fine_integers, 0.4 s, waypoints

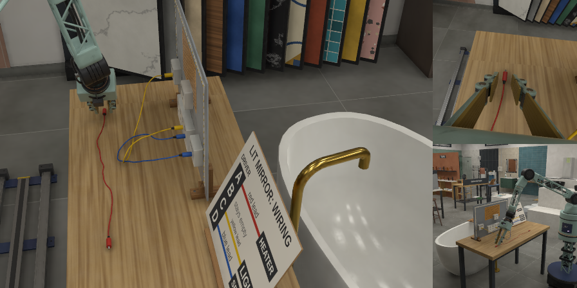R 854 -465 826, 59 -3 -80, -6 -100 0, 36. Camera -876 -524 1951, 78 -16 -61, -19 -98 1
85428,-46493,82583,29683,-834,9802,3579

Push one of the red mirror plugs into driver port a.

86716,-46557,81011,29622,-868,9839,3579
